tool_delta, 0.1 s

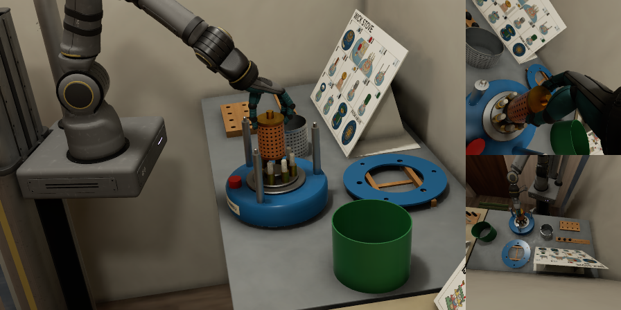R 27 531 1158, 1 100 -1, 96 -1 29, 51, tips 13 4 105, 20 68 106, 5 68 105. Base. Camera 734, -5 46 89, 99 10 0

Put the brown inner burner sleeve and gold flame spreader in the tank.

R500501518500499500485t501518499i499491499m500492499
